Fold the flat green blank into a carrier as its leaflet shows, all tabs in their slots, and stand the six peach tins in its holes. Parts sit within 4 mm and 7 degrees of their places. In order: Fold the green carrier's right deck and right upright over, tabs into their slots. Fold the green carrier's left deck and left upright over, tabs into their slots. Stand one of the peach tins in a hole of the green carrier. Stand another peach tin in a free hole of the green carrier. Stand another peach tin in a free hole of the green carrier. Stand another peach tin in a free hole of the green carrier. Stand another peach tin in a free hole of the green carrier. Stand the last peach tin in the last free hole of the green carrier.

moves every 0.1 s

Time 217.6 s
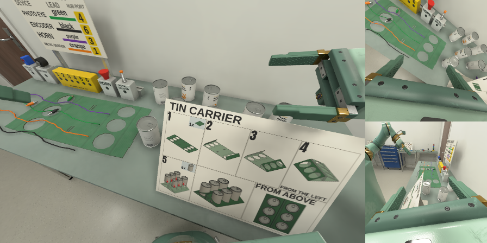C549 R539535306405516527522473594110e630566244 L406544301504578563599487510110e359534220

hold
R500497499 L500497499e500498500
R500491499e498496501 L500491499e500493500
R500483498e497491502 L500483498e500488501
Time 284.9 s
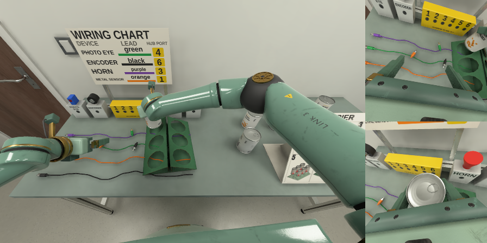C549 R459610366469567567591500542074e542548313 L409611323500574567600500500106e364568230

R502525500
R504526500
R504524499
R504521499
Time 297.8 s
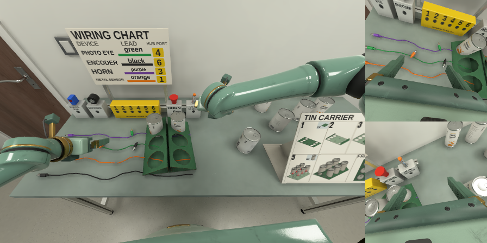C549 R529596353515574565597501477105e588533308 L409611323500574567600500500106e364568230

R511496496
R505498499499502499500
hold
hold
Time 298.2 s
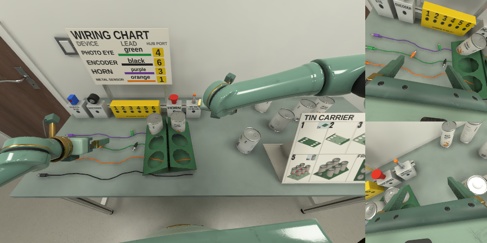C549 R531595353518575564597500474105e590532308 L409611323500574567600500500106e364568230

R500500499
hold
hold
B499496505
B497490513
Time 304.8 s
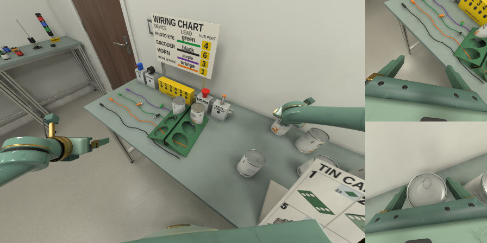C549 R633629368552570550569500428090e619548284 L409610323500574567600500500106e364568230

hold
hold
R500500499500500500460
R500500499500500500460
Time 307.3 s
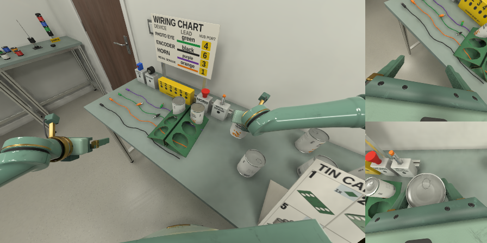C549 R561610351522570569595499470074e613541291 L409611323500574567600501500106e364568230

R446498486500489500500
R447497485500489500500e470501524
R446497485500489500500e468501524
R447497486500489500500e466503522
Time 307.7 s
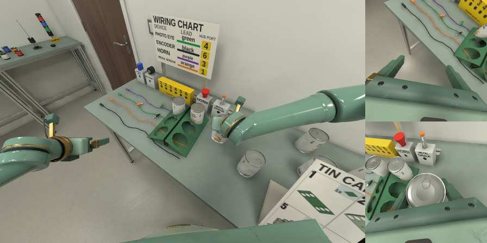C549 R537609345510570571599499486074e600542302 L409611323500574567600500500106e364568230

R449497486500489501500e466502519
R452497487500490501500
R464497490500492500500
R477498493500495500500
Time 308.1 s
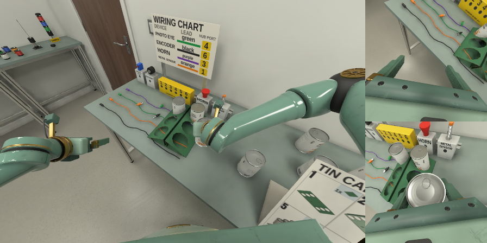C549 R519609340501570572600500500074e587544309 L409611323500574567600500500106e364568230

R489498496
hold
hold
hold
hold
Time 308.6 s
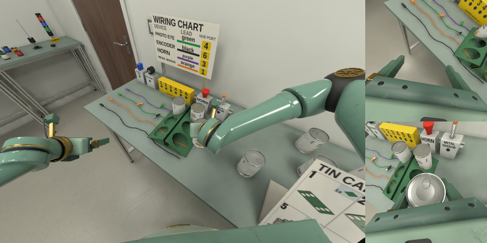C549 R517608340500570572600500500074e584544310 L409611323500574567600500500106e364568230

R490499511
R479499523
R470499532
R466498536
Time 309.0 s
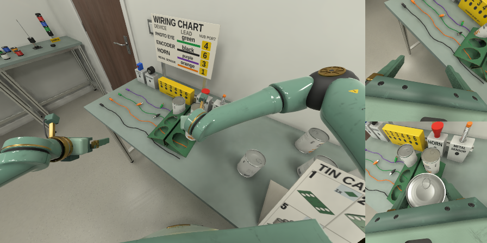C549 R507609351500570572600500500074e577544312 L409611323500574567600501500106e364568230

R465498538
R466498537
R466497537
R465497537
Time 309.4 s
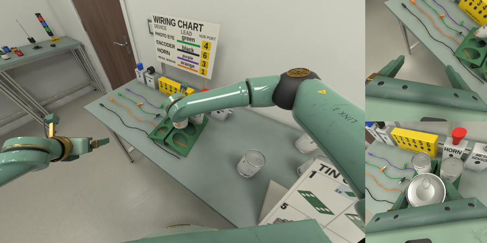C549 R492609368500570571600500500074e561546315 L409611323500574567600501500106e364568230

R466498536501500500500
R469498533
R476497525
R484499516
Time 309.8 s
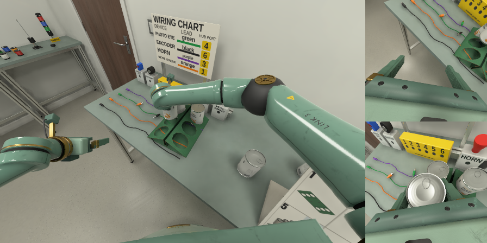C549 R480609381501570572600500500074e545549313 L410611323500574567600500500106e364568230

R493509507
R499519501
R502525498e495512497
R502526498e495512496
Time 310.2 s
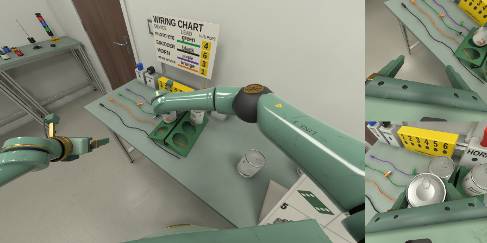C549 R479618382500569572600500500074e540554312 L409611323500574567600500500106e364568230

R502524497e496513496
R503522497e497513496
R503518498e497511497
R501514498
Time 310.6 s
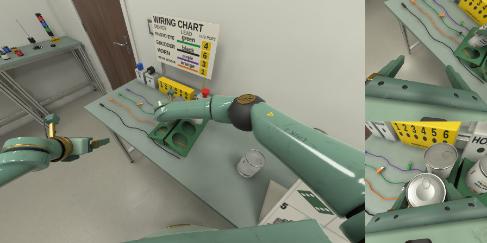C549 R480628382500569572600500500074e538560310 L409611323500574567600500500106e364568230

R500507499
R500504499499500500519
hold
hold
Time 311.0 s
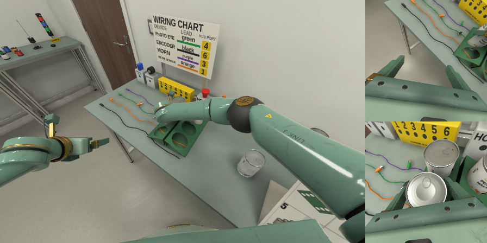C549 R480629382500570572600500500093e538561309 L409611323500574567600500500106e364568230

hold
R501497498
R500485496
R501471493
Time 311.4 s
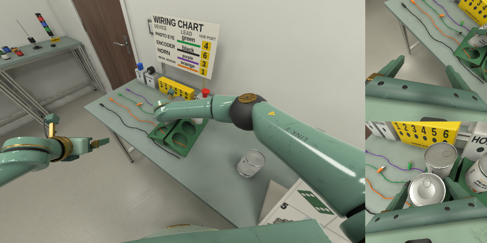C549 R480625381500570572600500500093e539560310 L409611323500574567600500500106e364568230

R505460490500501500500
R512458488500502500500
R529472486500506500500e529477508
R546489486500510500500
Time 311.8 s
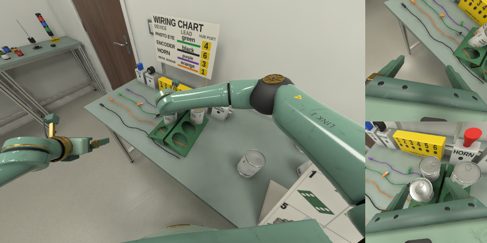C549 R489611375504569572600500494093e550549314 L409611323500574567600500500106e364568230

R554498487499511500500
R555501487499511500503
R554501486499511500500
R554501486499511500500
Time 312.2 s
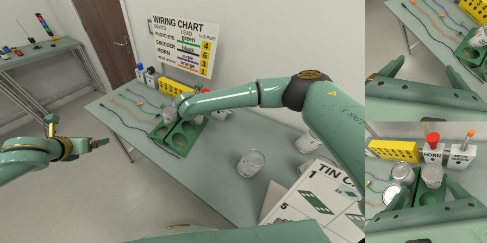C549 R512611369515570570598501478096e568547314 L409611323500574567600500500106e364568230

R555501486499512500500
R555502486499512500500
R555502486499511500500
R555501486499511500503e535494487
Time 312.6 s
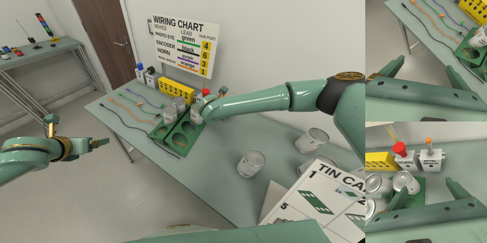C549 R533612364524571566593502464096e585546310 L409611323500574567600500500106e364568230

R555501485499512500500e534493485
R554501485499512499500
R554502485499511500500
R555502486499511500500
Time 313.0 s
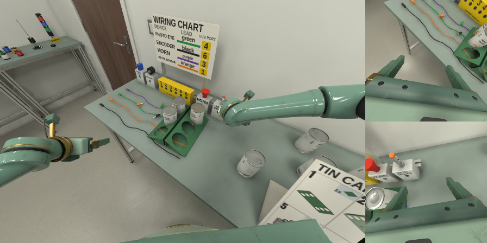C549 R560613357535572560585502448099e600544302 L409611323500574567600500500106e364568230

R555501486499511500500
R554501485499511500500
R553501485499512500503
R553501485499512500500
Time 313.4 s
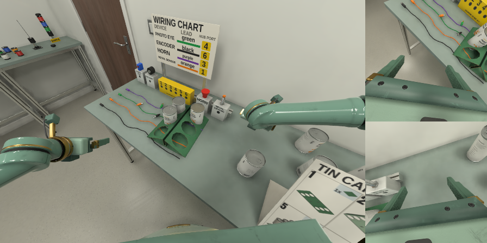C549 R583613351545573552575501434102e614544290 L409611323500574567600500500106e364568230

R553501485500511500500
R553501485500511500500
R553501485499511500500e519497471
R553501485499511500500e517497471
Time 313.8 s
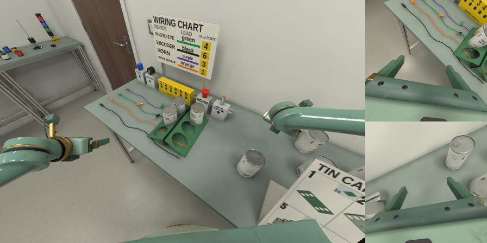C549 R607614344552574543563501422102e624543277 L409611323500574567600500500106e364568230

R552501485499511500503e515498472
R552502485499511500500
R550501486499510500500
R546500487500509500500
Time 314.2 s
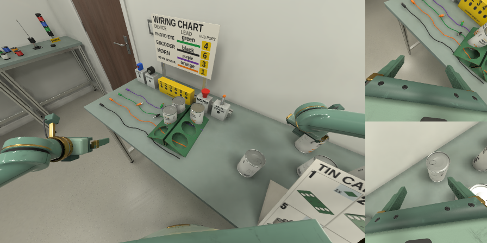C549 R629615338558574534550500413105e630542264 L409611323500574567600500500106e364568230

R537501489500508500500
R526500492500506500500
R514500496
hold
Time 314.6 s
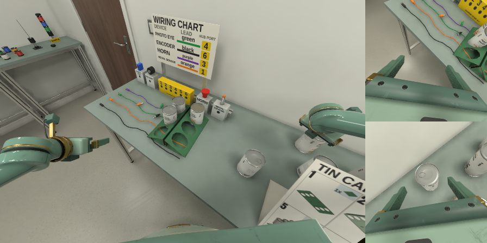C549 R639615335560575529544500410105e632543259 L409611323500574567600500500106e364568230

hold
R500499500
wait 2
R507506501500500500497
R514512503500500500495
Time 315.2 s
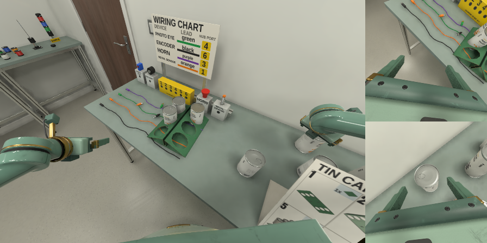C549 R642617335560574529544500410100e632543259 L409611323500574567600500500106e364568230

R518517506
R519520508
R518521508
R516519507500500500497
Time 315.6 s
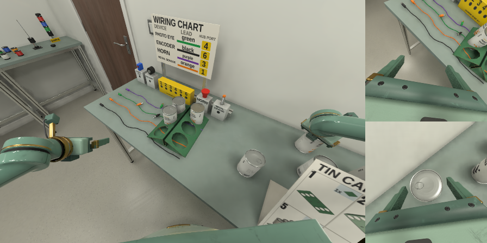C549 R650626339560574529544500410097e631544263 L409611323500574567600500500106e364568230

R512515505
R507509503
R504504501
hold
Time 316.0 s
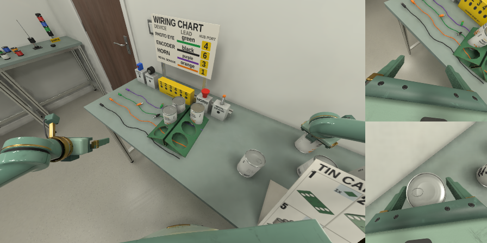C549 R653629340560574529544500410097e629546266 L409611323500574567600500500106e364568230

hold
R499500500500500500493
hold
hold
R500499500
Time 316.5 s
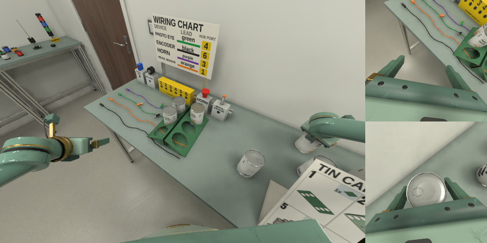C549 R653629340560574529544500410090e629546266 L409611323500574567600500500106e364568230

R500499500500500500460
R500499500500500500460
R500500500500500500490
R500500500500500500490
R500500500500500500490
hold
R500497500
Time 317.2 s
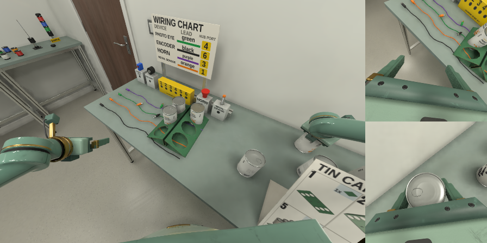C549 R653629340560574529544500410074e629546266 L409611323500574567600500500106e364568230

R500486500
R498471500
R490460499500499500500
R479457499500496499500
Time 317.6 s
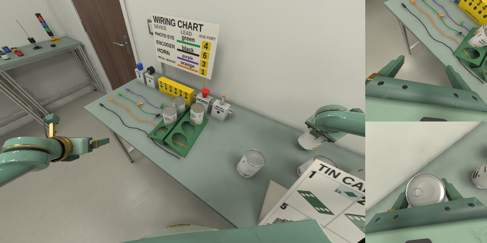C549 R651619340560575529544500410074e631543261 L409611323500574567600501500106e364568230

R465469500500492499500
R454484501501489500500
R449493501501487500500
R447497500500487500500e498498509
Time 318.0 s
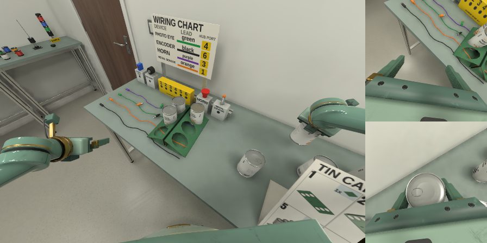C549 R632610340555574539558500418074e632542259 L409611323500574567600501500106e364568230

R447499500500487500500e496496514
R446499500500487500500e495498515
R446499499500487500500
R446499499500487500500
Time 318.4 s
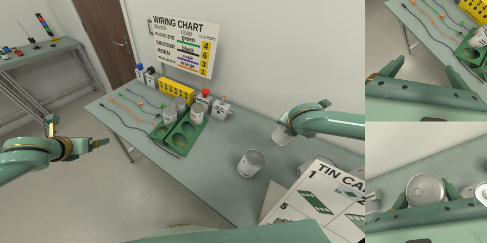C549 R609611340547574549572500431074e630542265 L409611323500574567600500500106e364568230

R446498500500488501500
R447498500500488501500
R447498499500487500500e483500529
R447499498500487500500e481497531
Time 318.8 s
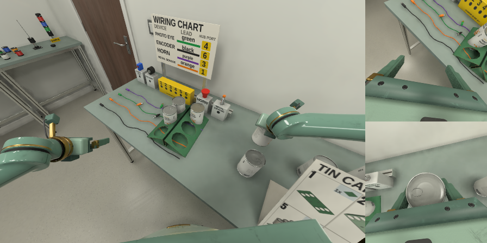C549 R585611340536574556584500446074e624542277 L409611323500574567600501500106e364568230

R447498499500487500500e480500530
R448498499500488500500e477502530
R447498499500488500500e473502531
R446497499500487500500e471501530
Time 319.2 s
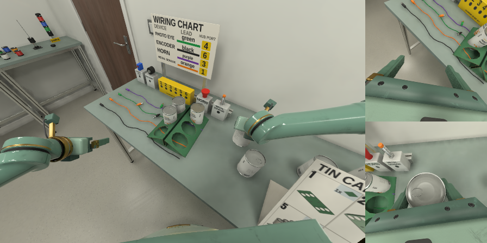C549 R565610340527574562592500460074e614543291 L409611323500574567600501500106e364568230

R446497498500487501500e471501527
R448497498500488501500e469502525
R448497498500487500500e466501524
R447498498500487500500
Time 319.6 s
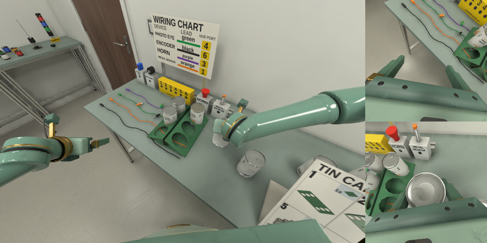C549 R538610340513574566598500481074e599543303 L409611323500574567600501500106e364568230

R450497498500488500500
R454497498500489500500
R465497498500491501500
R478498499500495501500
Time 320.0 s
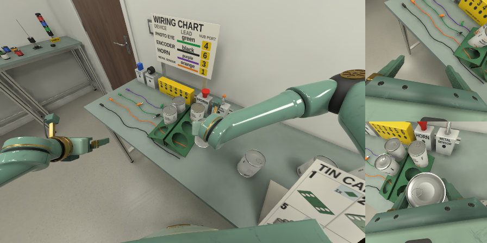C549 R519609339502574567600500497074e586544309 L409611323500574567600500500106e364568230

R490498499500497500500
R497498499
hold
hold
